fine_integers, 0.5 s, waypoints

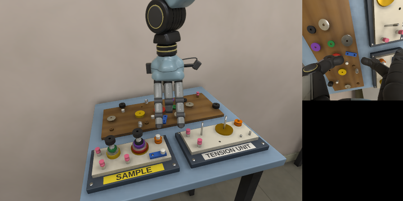R 624 -168 78, -2 2 -100, -67 74 3, 46, tips 0 -36 159, 30 122 160, 0 33 160, -30 125 157. Base. Camera 307 201 382, 64 -59 -50, -71 -70 -8
62371,-16841,7825,11211,-29219,-472,4605,0,-3588,15903,3034,12190,15959,0,3347,16049,-3034,12504,15668,0,0,0

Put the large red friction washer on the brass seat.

68931,-19329,4747,12368,-28805,-202,4736,0,-3621,15899,3034,12490,15659,0,3341,16036,-3034,12461,15719,-6,0,0
